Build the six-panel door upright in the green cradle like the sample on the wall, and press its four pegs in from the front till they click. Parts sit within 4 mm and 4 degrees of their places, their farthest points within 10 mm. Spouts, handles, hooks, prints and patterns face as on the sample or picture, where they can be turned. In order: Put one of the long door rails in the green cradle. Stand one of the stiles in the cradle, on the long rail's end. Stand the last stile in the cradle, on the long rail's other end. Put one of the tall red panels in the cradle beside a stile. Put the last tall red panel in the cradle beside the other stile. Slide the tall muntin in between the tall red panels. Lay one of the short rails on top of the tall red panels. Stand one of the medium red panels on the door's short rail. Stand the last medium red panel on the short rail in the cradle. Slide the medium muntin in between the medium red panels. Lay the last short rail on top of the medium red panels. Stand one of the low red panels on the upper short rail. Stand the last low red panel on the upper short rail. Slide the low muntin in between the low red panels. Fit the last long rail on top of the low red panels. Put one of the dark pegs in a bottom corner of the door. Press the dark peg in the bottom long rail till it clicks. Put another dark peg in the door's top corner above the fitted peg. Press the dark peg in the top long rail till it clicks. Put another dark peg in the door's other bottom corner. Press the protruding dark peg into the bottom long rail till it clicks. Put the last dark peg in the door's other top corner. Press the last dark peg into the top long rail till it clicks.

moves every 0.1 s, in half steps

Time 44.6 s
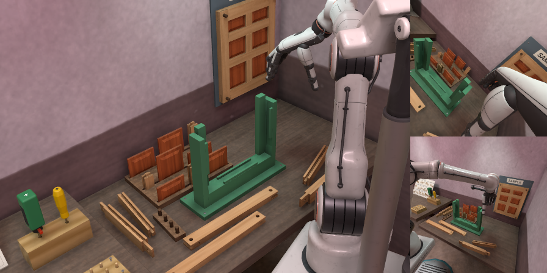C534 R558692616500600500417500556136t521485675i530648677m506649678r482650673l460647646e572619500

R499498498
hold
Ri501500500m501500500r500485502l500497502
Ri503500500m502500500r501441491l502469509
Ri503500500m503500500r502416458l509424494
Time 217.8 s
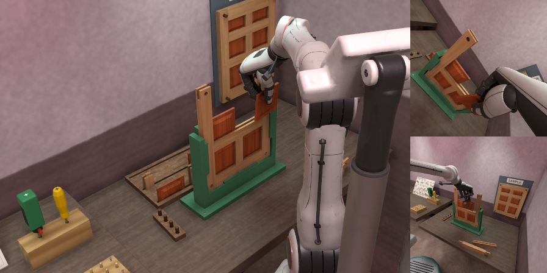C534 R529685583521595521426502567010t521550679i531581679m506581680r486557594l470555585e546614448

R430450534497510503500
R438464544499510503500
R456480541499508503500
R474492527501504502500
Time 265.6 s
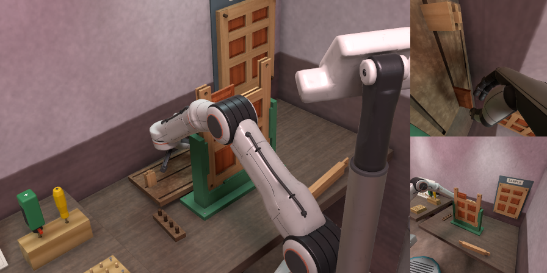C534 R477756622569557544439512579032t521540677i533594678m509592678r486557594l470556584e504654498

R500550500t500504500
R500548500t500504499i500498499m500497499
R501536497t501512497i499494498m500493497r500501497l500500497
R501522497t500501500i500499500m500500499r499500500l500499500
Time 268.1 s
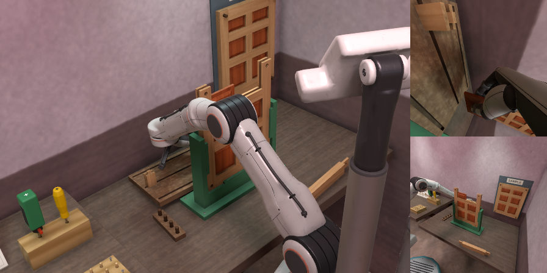C534 R477748621571556542442513581010t521550678i530583680m505580679r486557594l469556585e504653497

R511388485497506497500
R515392483496504500500
R519392484
R523390482498502501500
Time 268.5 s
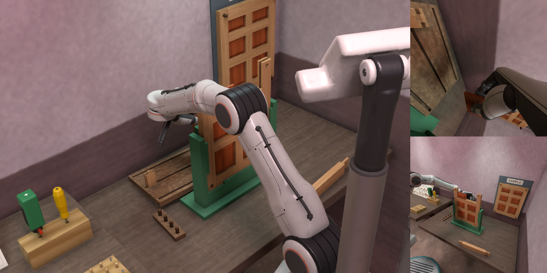C534 R480728618572557540444514581010t521550678i530583680m505580679r486557594l469556585e509642489

R526390479497500503500
R528392478
R532392477500498504500
R533398474500498504500
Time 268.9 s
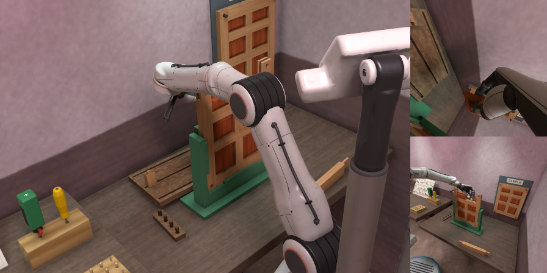C534 R486705614570559540442513580010t521550678i530583680m505580679r486557594l469556585e517631480

R537398473502496506500
R540400471502496506500
R545400467502494506500
R548404464502494506500
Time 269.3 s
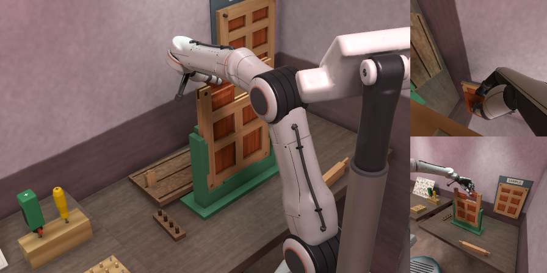C534 R494684608565561544438509578010t521550678i530583680m505580679r486557594l469556585e527621468

R553410460505494507500
R557420454505494507500
R563434447501494504500
R561454448501496502500
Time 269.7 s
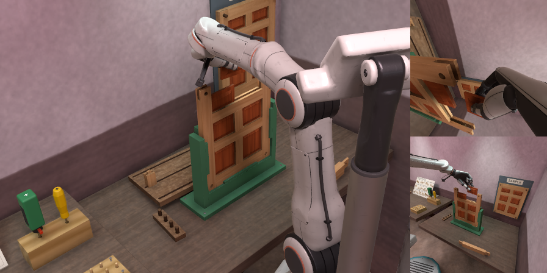C534 R507665597559563551433504574010t521550678i530583680m505580679r486557594l469556585e538615452

R550474457501498502500
R531490471498498501500
R516498485
R509500494
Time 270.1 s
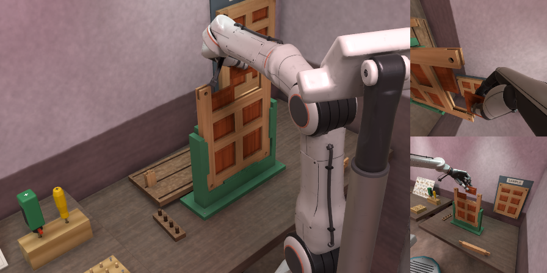C534 R513663592558563552431503573010t521550678i530583680m505580679r486557594l469556585e543614443

hold
hold
hold
R502498499497500499500
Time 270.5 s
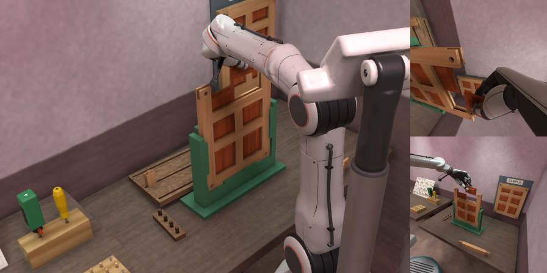C534 R514663592558563551432504573010t521550678i530583680m505580679r486557594l469556585e543614443

R503500503496498500500
R504500505496496500500
R506502504495496498500
R507502506495496498500
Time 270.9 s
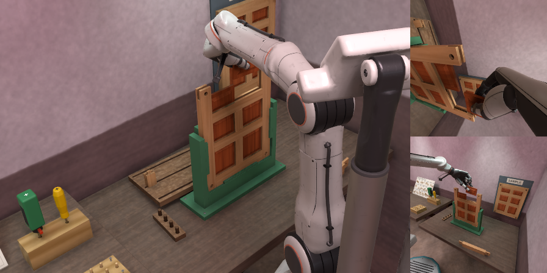C534 R514664593558565550430507571010t521550678i530583680m505580679r486557594l469556585e543614444

R510506509496496500500
R514512509502498495500
R514524509509500490500
R506546504508500493500
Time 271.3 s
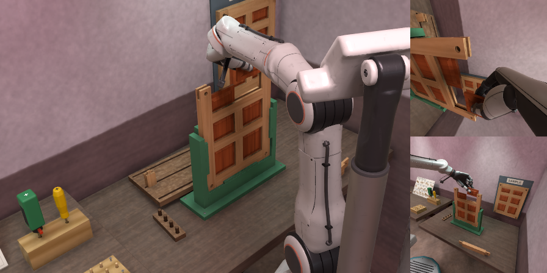C534 R517668596560561552430509571010t521550678i530583680m505580679r486557594l469556585e543614445

R502566499
R502564499
R502550499
R502536499
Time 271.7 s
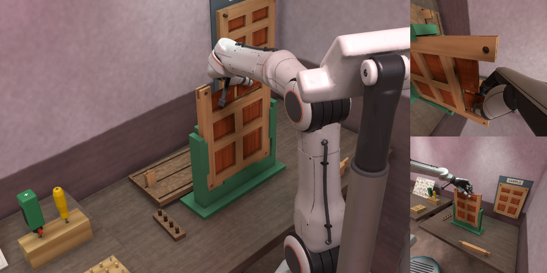C534 R517681596560560552430509571010t521550678i530583680m505580679r486557594l469556585e542614447

R502526499
R504520499
R504516499
R504510499
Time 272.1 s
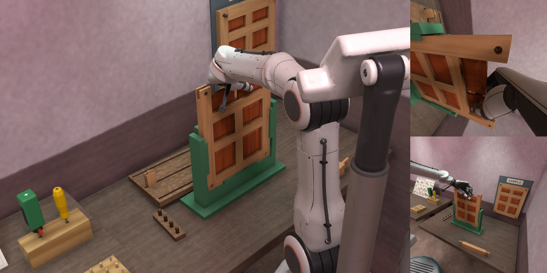C534 R518685596560560553430509570010t521550678i530583680m505580679r486557594l469556585e542614448

hold
Rt497508498m501499499
Rt498513496m501499498
Rt498518493m501498497
Rt498521492m501495496
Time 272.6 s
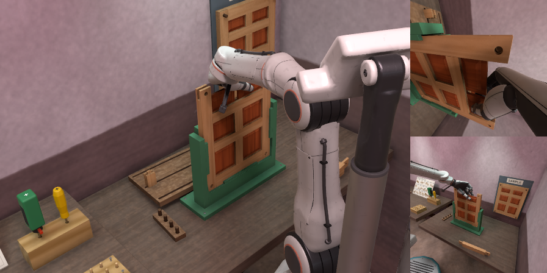C534 R518685596560560553430509571011t520550678i530583680m506582678r486557594l469556585e542614448

Rt499524491m500492496
Rt500529490m500490497
Rt500523493i500491498m500492498
Rt500508498i500497499m500497499
Rt500499500i500499500m501500499
R502500499t500498500i499500500m501501499
